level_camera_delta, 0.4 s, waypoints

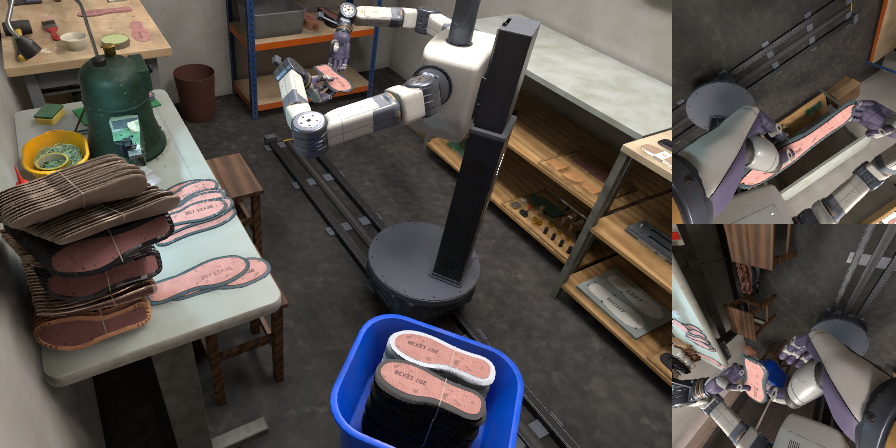R 38 779 1839, -8 -2 -100, -15 99 -1, 46, tips 15 16 125, 21 77 126, 4 78 126, -12 78 122, -27 81 109. L 28 782 1653, 76 -4 64, 6 -99 -13, 0, tips 16 -37 124, 21 -52 126, 4 -50 122, -12 -46 121, -28 -49 110. Base. Camera 1706, 4 65 76, 100 -6 0

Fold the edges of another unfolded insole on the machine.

R500500500t500500500i500500500m500500500r500500500l500499500 L500500500t500484494i499511496m501503499r501502499l500500500 B500500500
